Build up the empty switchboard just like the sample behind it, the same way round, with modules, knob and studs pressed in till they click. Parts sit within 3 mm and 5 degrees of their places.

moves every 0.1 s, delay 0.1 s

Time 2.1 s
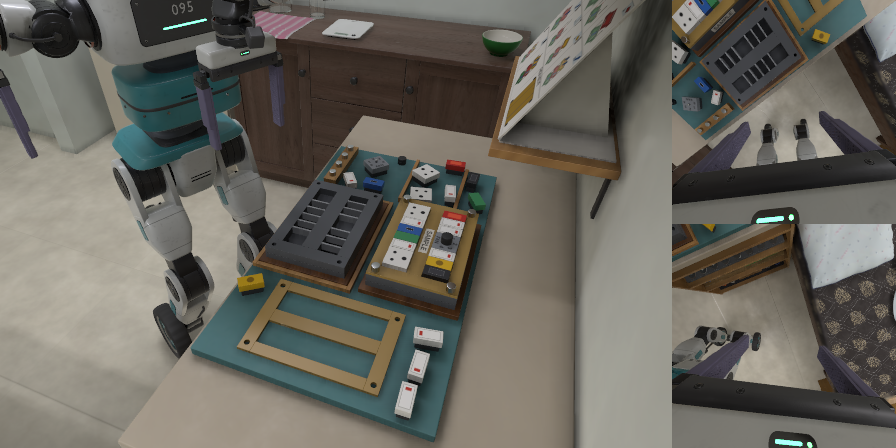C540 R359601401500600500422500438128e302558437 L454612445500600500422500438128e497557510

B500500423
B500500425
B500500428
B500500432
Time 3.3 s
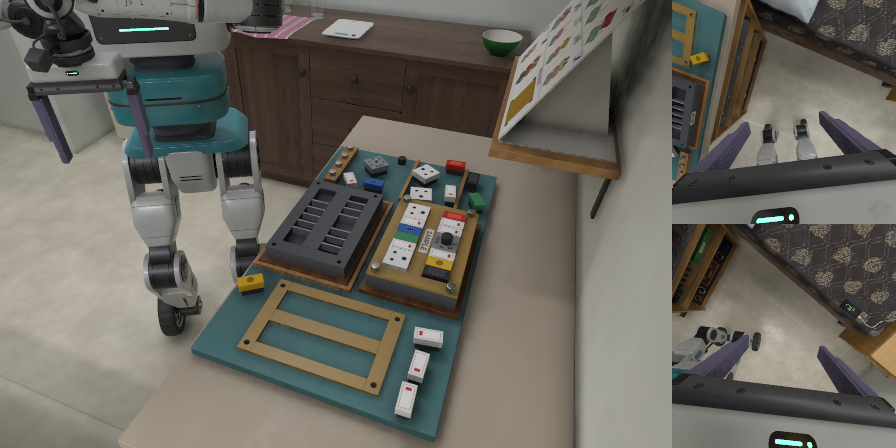C540 R292601440500600500401500489128e262558503 L396612428500600500401500488128e465557459

R500500499 L501500500 B500500487
R501500499
B507500496
B520500492
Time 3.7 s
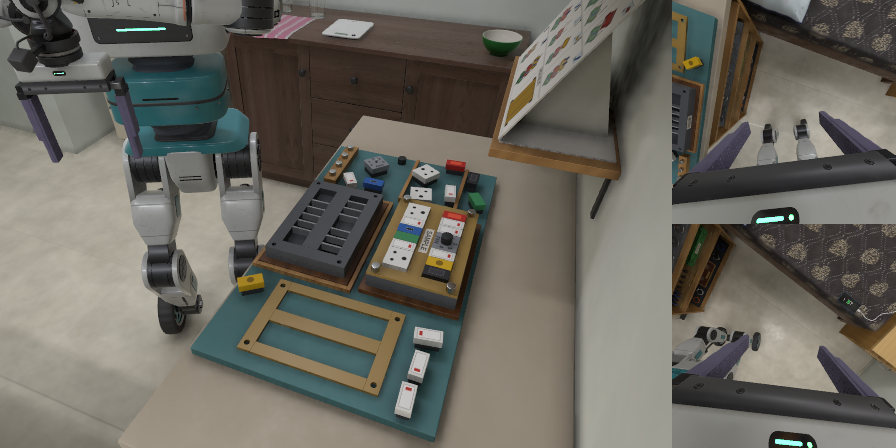C540 R289601443500600500400500492128e261557508 L393612428500600500400500491128e462557456

B535500486
B547499481
B554499478
B556499477
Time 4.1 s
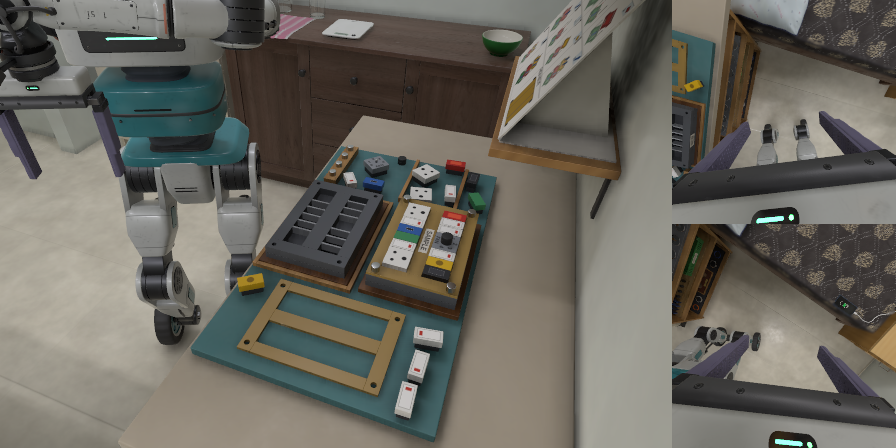C540 R286601432500600500400500497128e261557500 L389612411499600500400499496128e460557439

R499500500 B553499478
B545499481
R500500501 B534499486
B519500492
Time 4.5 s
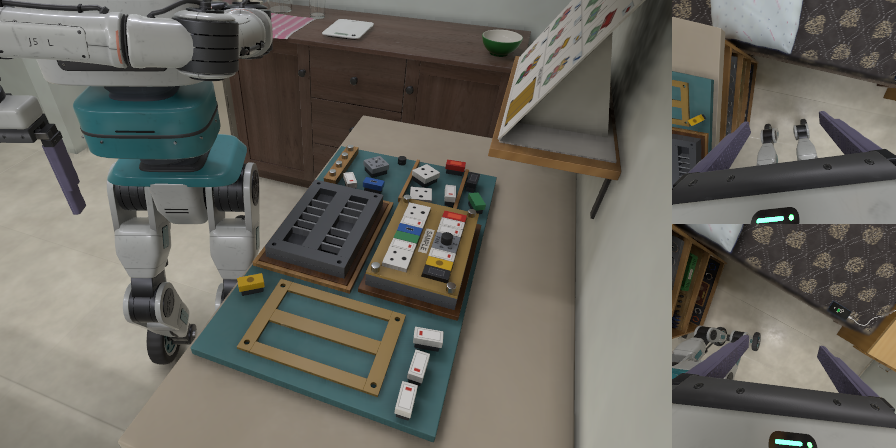C540 R280601416500600501400500503128e260557485 L382612389500600500400500503128e454557412

B506500498
B500500506
B500500515
B503500523
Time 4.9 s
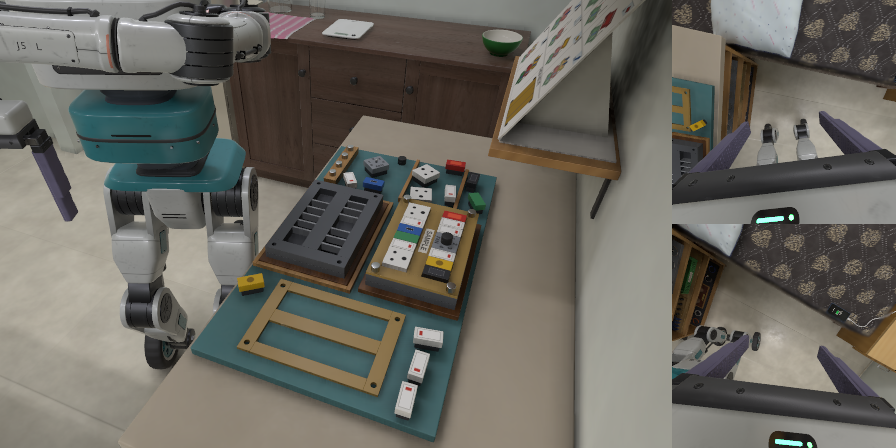C540 R281601413500600500400500503128e259557481 L382612386500600500400500502128e453557406

R501500498 B506500531
L501500500 B507500538
L501500500 B508500545
L501500500 B509500552
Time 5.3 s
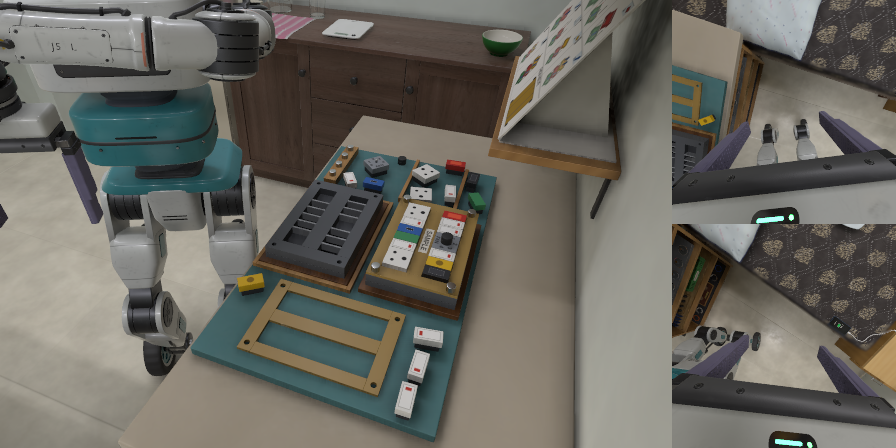C540 R290601399500600500400500492128e261557467 L394612383500600500400500492128e461557410

R501500499 B510501559
B511501564
L501500500 B512501568
B512501572
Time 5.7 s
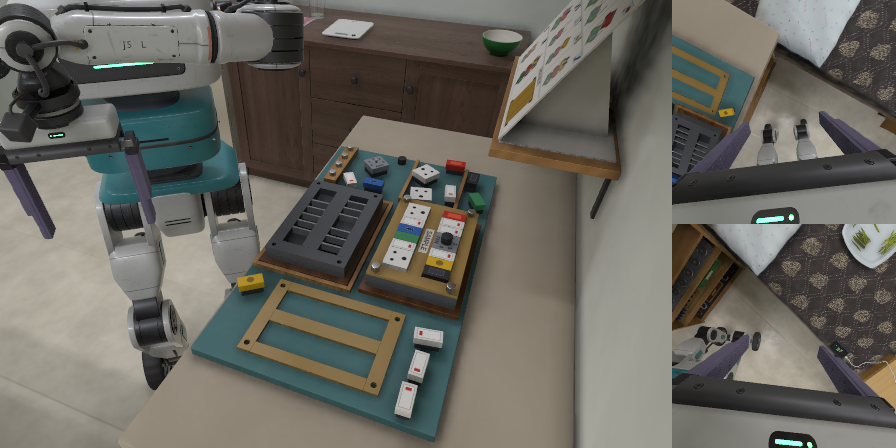C540 R311601376500600501404500474128e269556439 L416612380499600500404499473128e476557419

B512501576
B512501578
B513501579
B513501580
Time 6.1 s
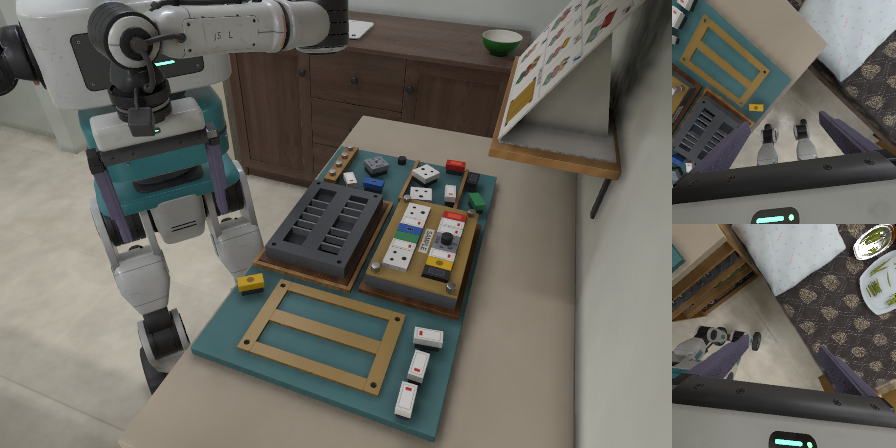C540 R342601354500600501413500452128e286556406 L443612383500600500413499451128e492557435

B513501580
R501500500 B513501579
B513500577
R500500500 B512500574
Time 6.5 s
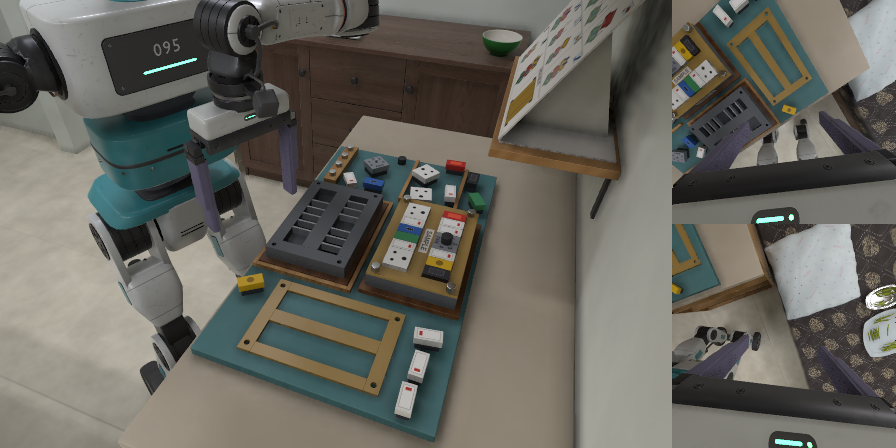C540 R380601339499600500427500431128e313556376 L470612392500600499428499431128e505557455

B512501570
B511501566
B510501561
R499500500 B509501555
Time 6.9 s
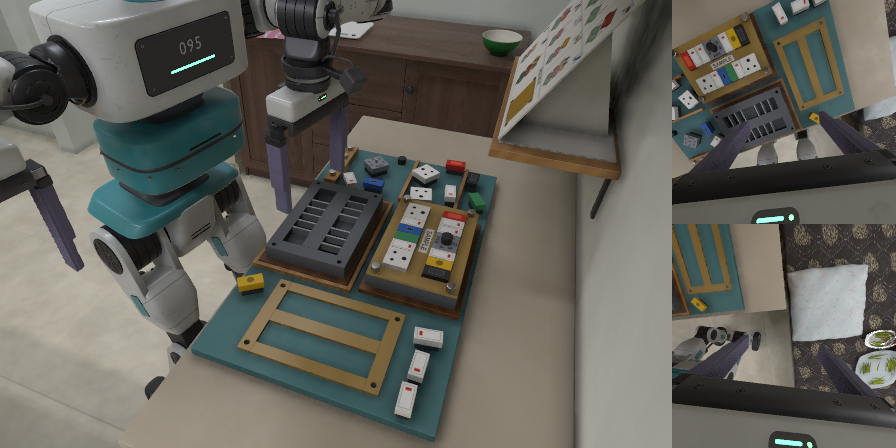C540 R414601335499600500444500417128e342556355 L491612405500600499444499417128e512557475

B508500548
B507500541
B505500534
B504500526
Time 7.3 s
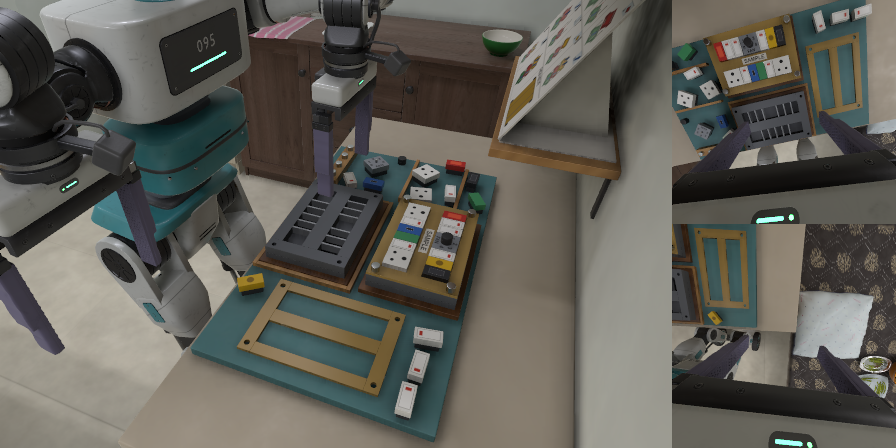C540 R437601335499600500456500410128e364556345 L503612417500600499456499410128e514557489

R499500500 B503500518
R498500499 L499500499 B502500510
hold
hold
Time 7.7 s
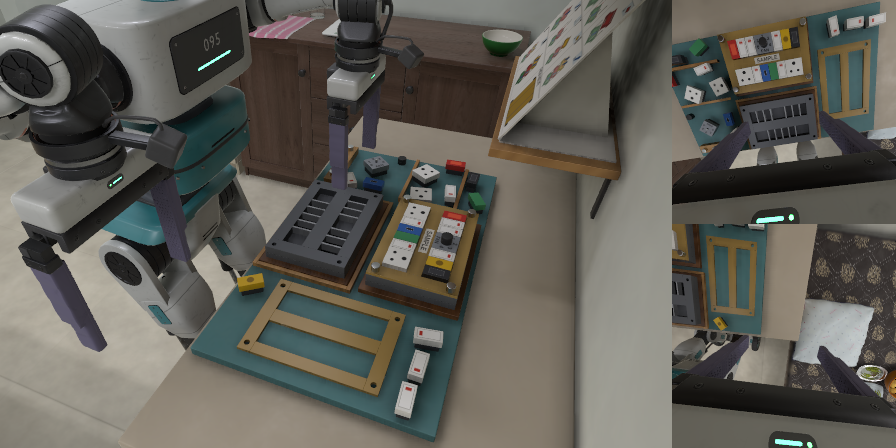C540 R444601336500600500460500408128e373557342 L507612421500600499461499408128e514557495

hold
hold
R500502500500501500500
R499504499501502499500
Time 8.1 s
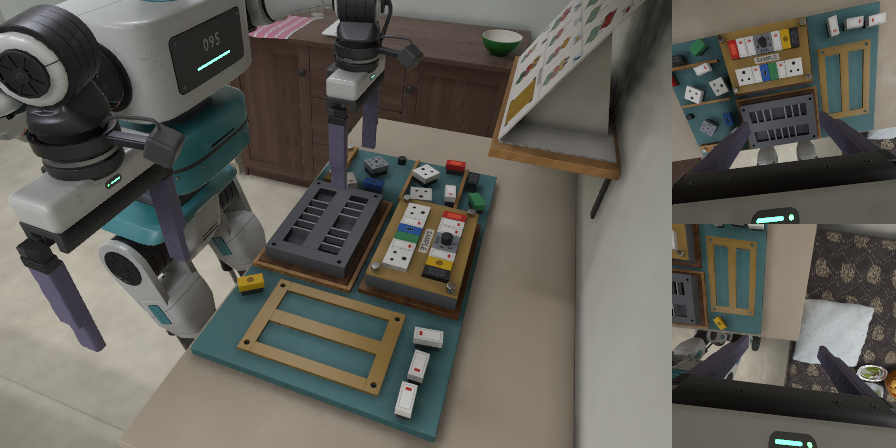C540 R444601336500600500460500408128e373557342 L506612421500600499461500408128e514557495

R499505499502502499500e496505500
R499507499502503499500e495503501 L500500500
R499509500503504499500e495507500
R499512501504504499500e495512499
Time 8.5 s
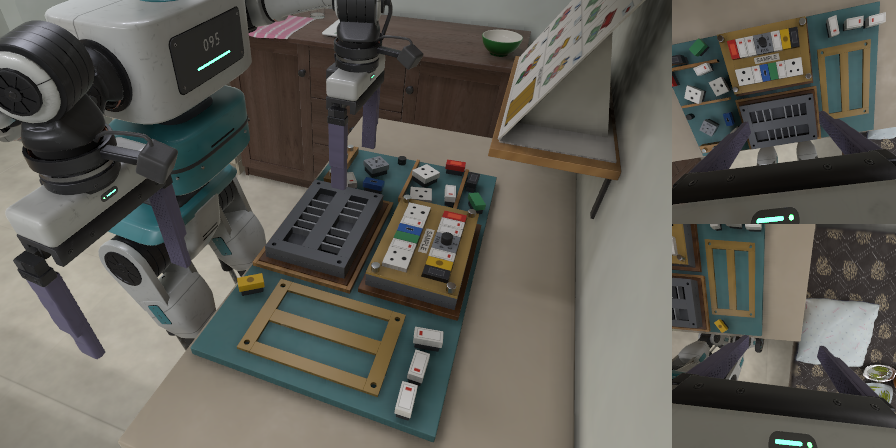C540 R443604336501600503456503410128e372559342 L506612421500600499461499408128e514557495

R500514502504505498500e496513499
R502515503504505498500e495515499
R504517505505504498500e498518498
R506518507506504498500e500516498
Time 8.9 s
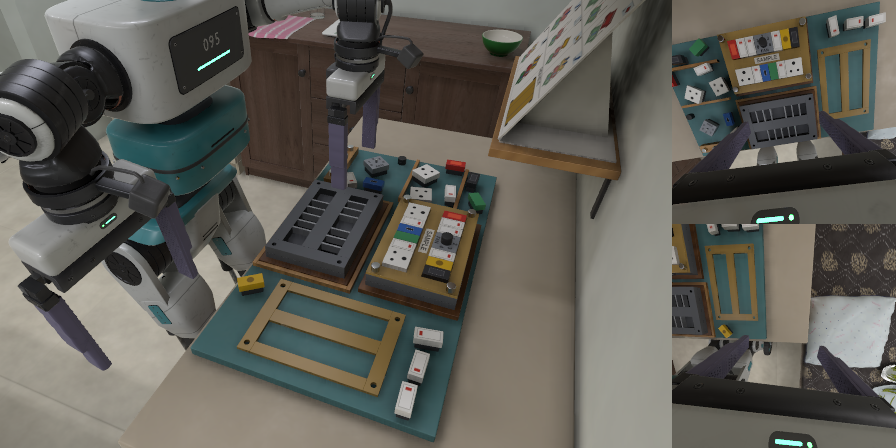C540 R444610337505599509450511414128e370565341 L506612421500600499461499408128e514557495

R509519510506504498500e502514498
R512519513506503498500e502505499
R516519516506501498500e502482501
R531492513502500490500e501461505
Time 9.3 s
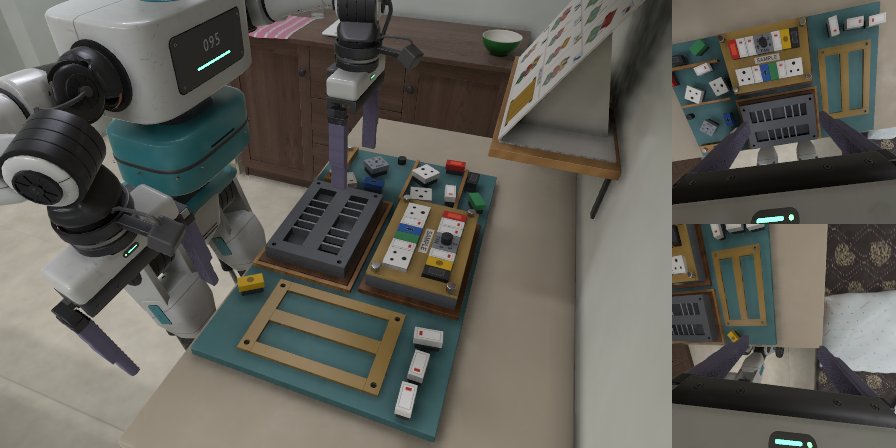C540 R448619342509598519446520418128e370570340 L507612421500600499461500408128e514557495

R555434507494499473500e494447514
R548419501492501470500e484451521 L500500501
R525460502502505479500e482486513
R509503501511508489500e486520500
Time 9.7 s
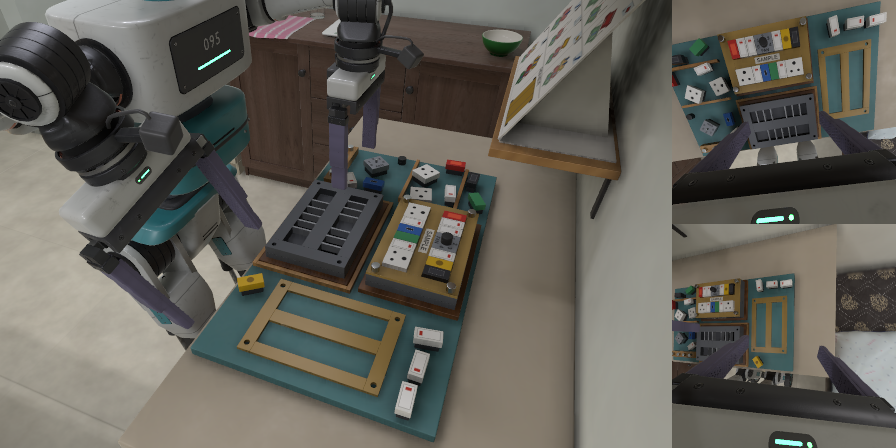C540 R466597345539591513454532417128e368550346 L507612421500600499461499408128e514557495

R517501533523496486500e491531494
R516502544510474482500
R501622557489481549500e620442490
R504621549484495557500 Le500500500
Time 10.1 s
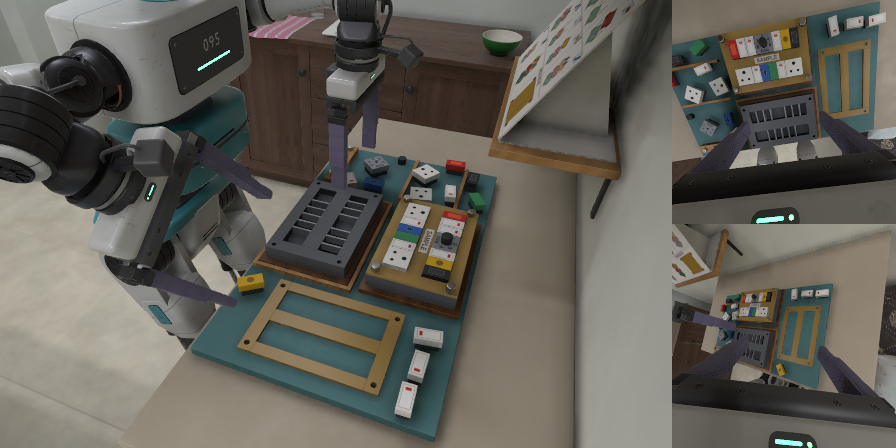C540 R471601356551578536475553419128e364560345 L506612421500600499461499408128e514557495

R515614558485496553500
R526593570487490543500
R531573575488487533500
R530560573489486524500
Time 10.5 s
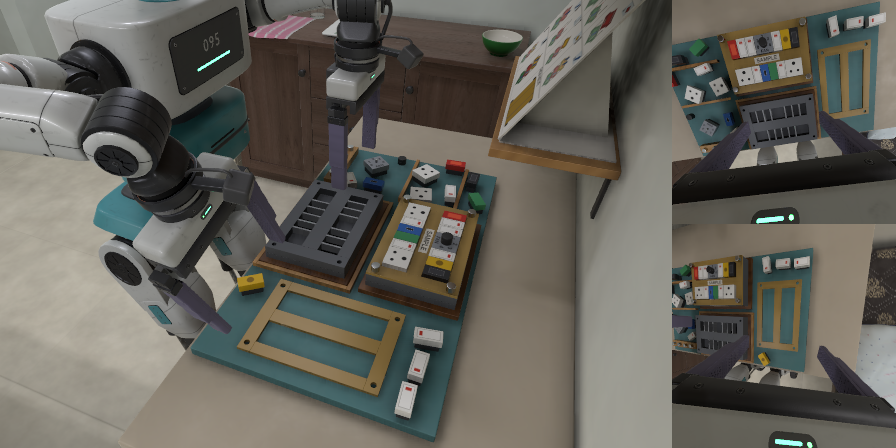C540 R471617357521595522456529415128e379542345 L506612421500600500461500408128e514557495

R524542560491488516500
R514519534493492507500e547502505
R506501507494497500500
R503497498494499499500
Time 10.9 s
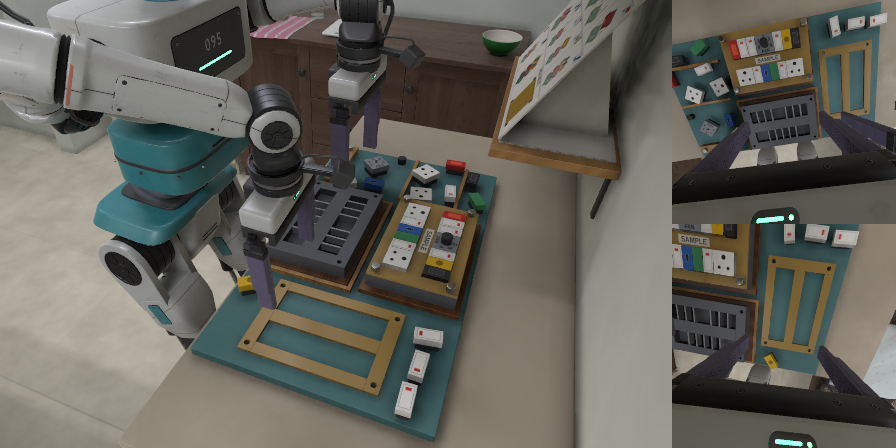C540 R480630376500600510464509407128e413535349 L507612421500600499461499408128e514557495

R503498499494499500500
R503499500495500500500
R502499499497500500500
R501499498498500500500
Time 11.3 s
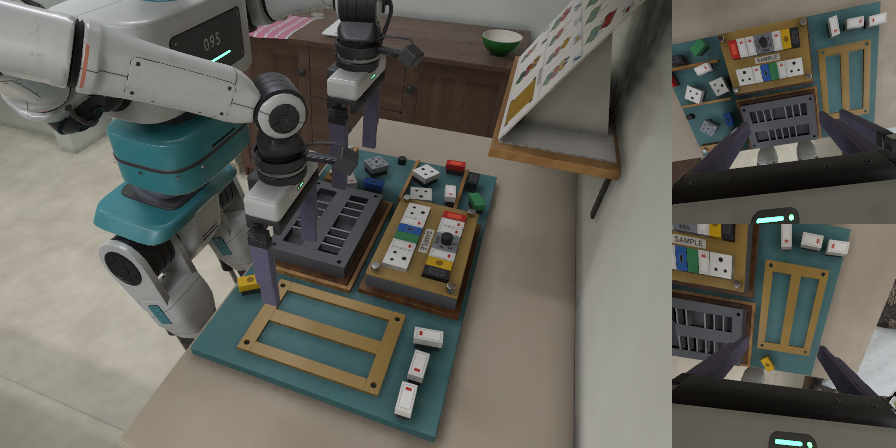C540 R481629375500600501465501406128e416532351 L507612421500600499461499408128e514557495

hold
hold
hold
L502501506
L504503516
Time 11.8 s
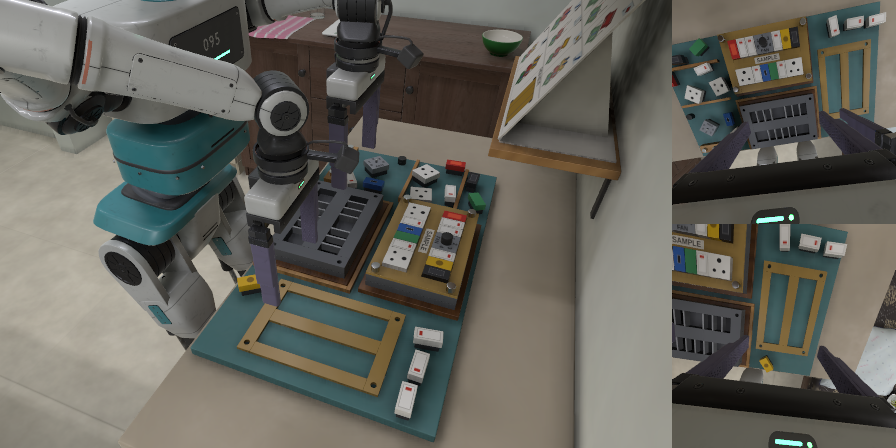C540 R482629375500600500465500406128e416531352 L507612421500600499461500408128e514557495

L509506534
L513509550
R503505500 L516511559
R507513498499499500460e510511495 L517511563e507508562
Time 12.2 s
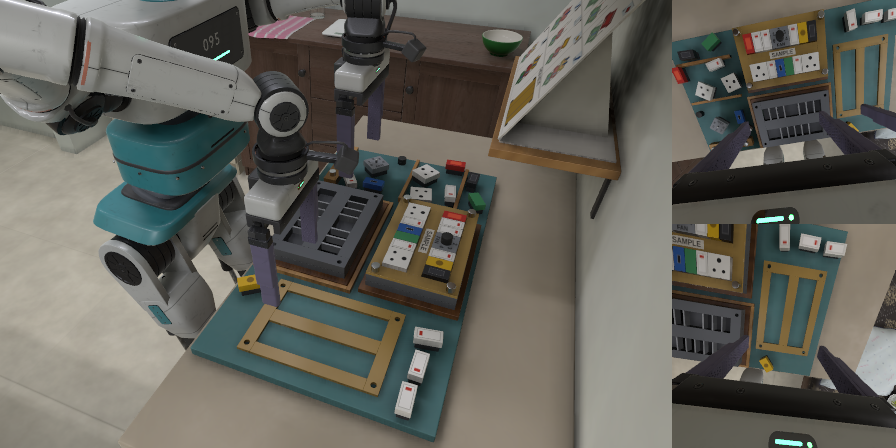C540 R481629375500600500465500406128e416531352 L510614435500600499461499408128e519559509

R516528494499499500460e519525491 L517511564e501507564
R524541491500500500460e529528494 L517512564e495510563
R526545490 L517513564e489511561
R524541491500500499460 L517512564
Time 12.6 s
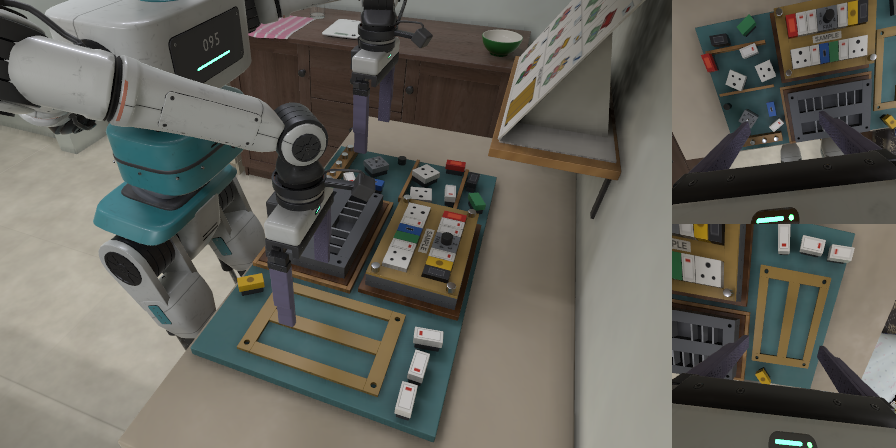C540 R488641372499600500465500406122e425540350 L518620463500600499461499408128e520564538

R516529494500500499460 L516511564
R508516497499500499460 L517511564
R503509499499500499478 L516511562502500500500
R501507500 L514510556
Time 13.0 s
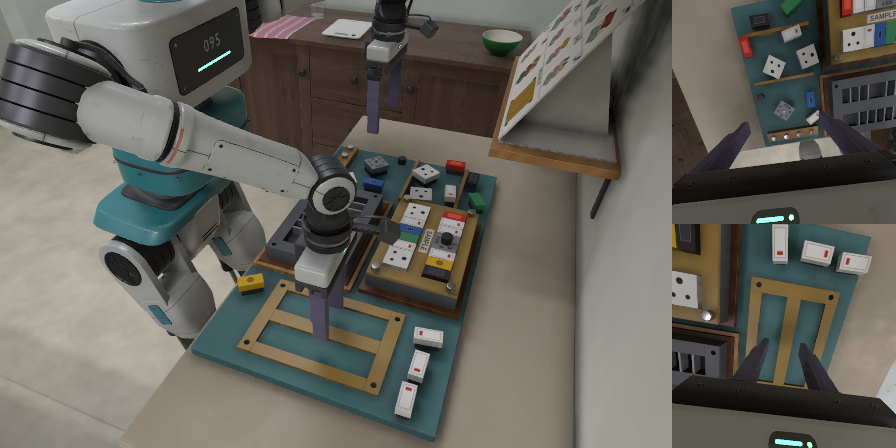C540 R495654370500600500465500406048e434548351 L526625491500600499461499408128e510569565

R500505500 L510507538
R500503499 L506503520
L503501508
hold
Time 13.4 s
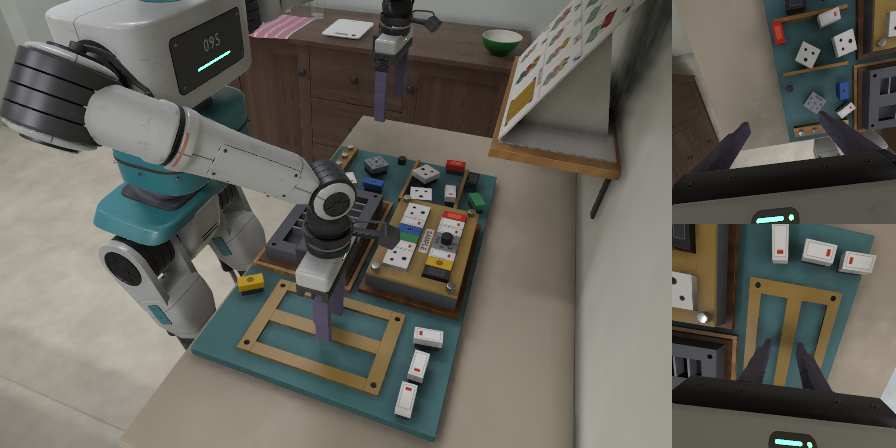C540 R496656370500600500465500406045e435549351 L530628509500600500461500408128e501573577

hold
hold
L500500500
R498498497
R496495491499501500500
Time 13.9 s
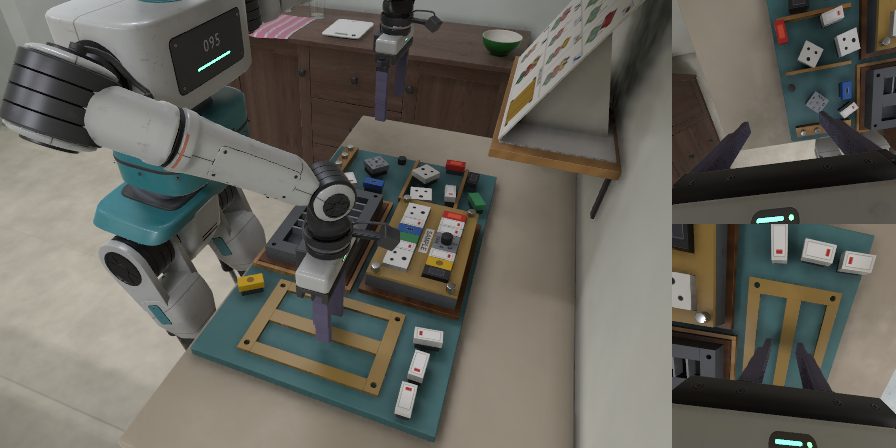C540 R496656370500600500465500406045e435549351 L531628510500600500461500408128e501573578

R494492485497503500500
R492489479496504500500
R489486474496504500500e486487498
R485484470495505500500
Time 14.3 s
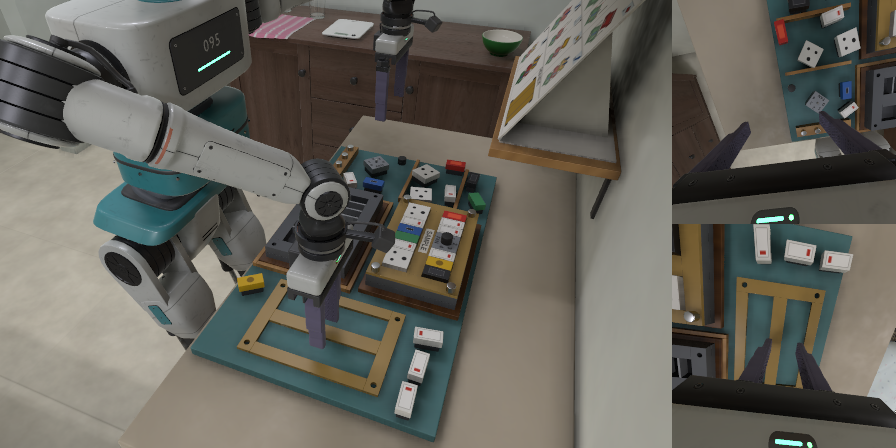C540 R493653363500600496462496408045e431546350 L531628510500600500461500408128e501573578

R481481467494507500500
R477480465494508500500e474486497
R474479465495508501500e472485498
R471478466495509501500e468487498
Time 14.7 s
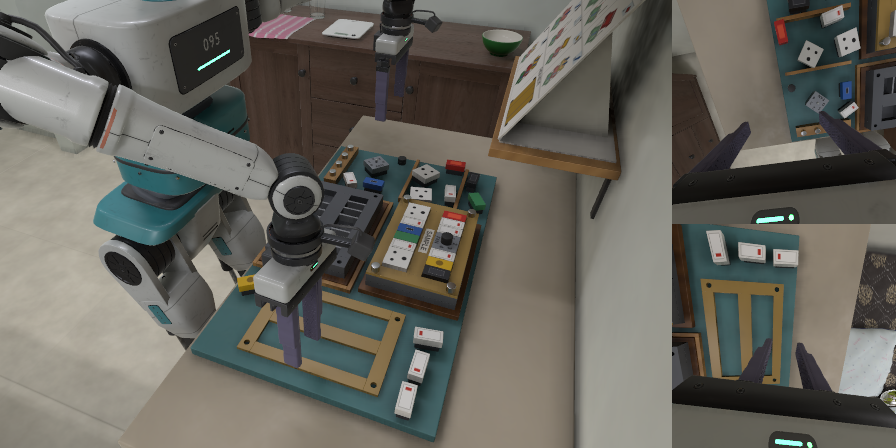C540 R485645349500599488453489412045e420540348 L531628510500600500461500408128e501572578

R467479468496510500500e465490498
R464481471497510500500e462492498
R463483476497510500500e462495499
R463487481498510500500e462500499
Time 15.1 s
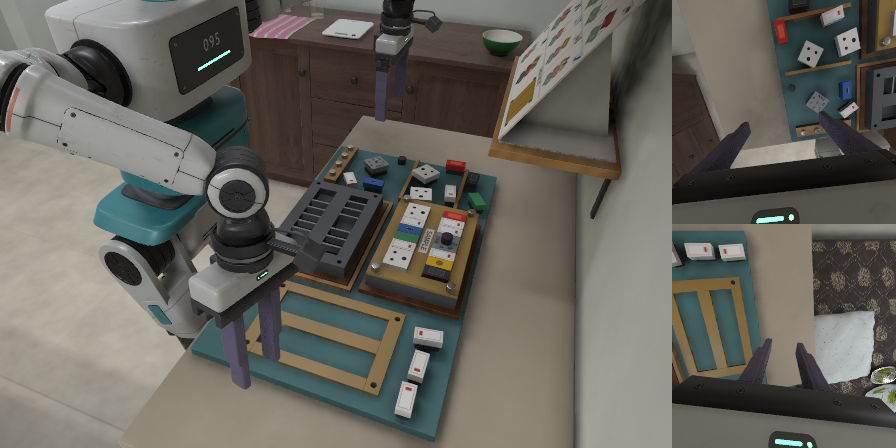C540 R470635335498598483441485421045e404535347 L530628510500600500461500408128e501572578

R462492484501509500500e460507497
R463498488504507500500e460515495
R467502491504504500500e462524494
R472505493504501500500e465532493
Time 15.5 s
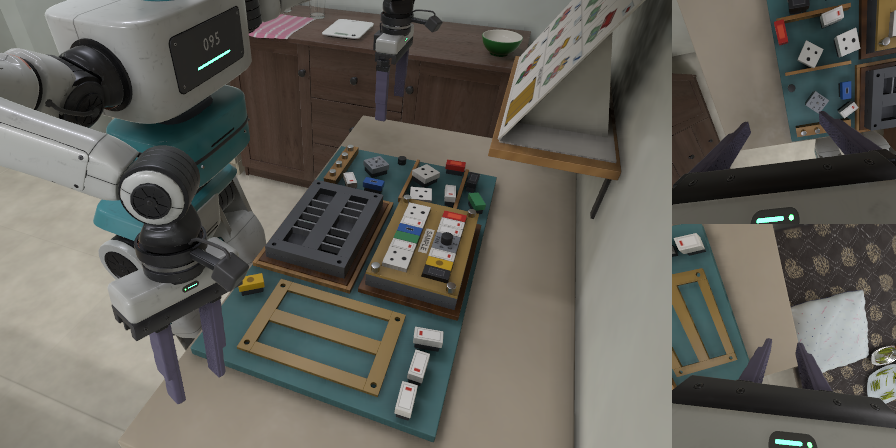C540 R453632328497599485431487429045e385539346 L531628510500600500461500408128e501572578

R478509497505499501500e471538492 L500500500
R484512502505497501500e480542492
R491513507505495501500e486543493
R498513511504494500500e493543494
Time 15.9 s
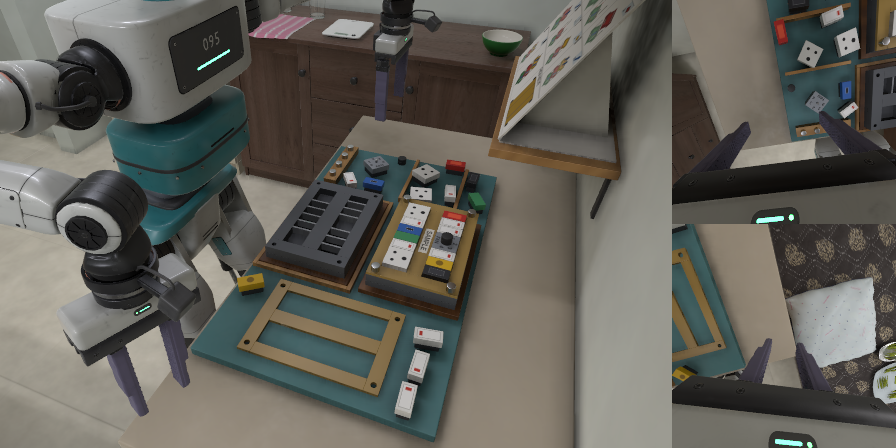C540 R444635327498600493431493428045e372556342 L530628510500600500461500408128e501572578

R504512514504492500500e500544494
R509510515504490500500
R512509515503490500500e511538495
R515506516502490500500e515533496
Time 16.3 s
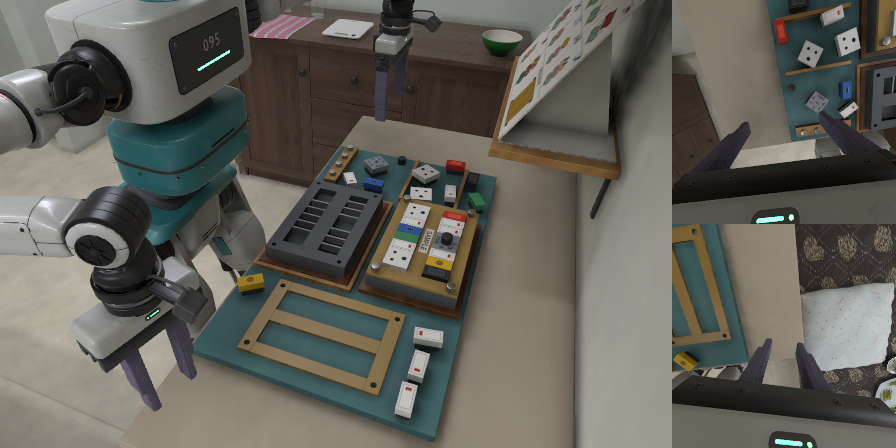C540 R445640333499600499441499419045e371574340 L530628510500600500461500408128e501572578

R517503516501490500500e518525496
R517501514500490500500e517523498 Le499498499
R515500512500491499500e517519499
R513500510500493499500e515512499
